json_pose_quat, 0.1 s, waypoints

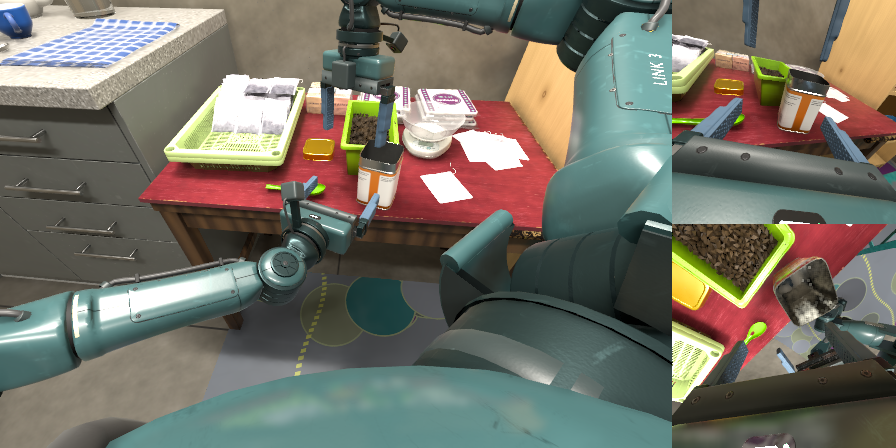R 450 -381 154, -9 11 -99, -98 -19 7, 108. L 399 -315 77, 45 -89 -7, -89 -45 0, 110. Camera 92 -50 417, 54 -44 -72, -63 -78 0
{"right": {"position": [0.450, -0.381, 0.154], "rotation": [0.014, -0.767, 0.637, 0.073], "gripper": 0.108}, "left": {"position": [0.399, -0.315, 0.077], "rotation": [0.357, 0.623, -0.386, 0.579], "gripper": 0.110}}

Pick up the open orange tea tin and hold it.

{"right": {"position": [0.431, -0.392, 0.151], "rotation": [0.033, -0.806, 0.584, 0.093]}, "left": {"rotation": [0.357, 0.622, -0.387, 0.580]}}
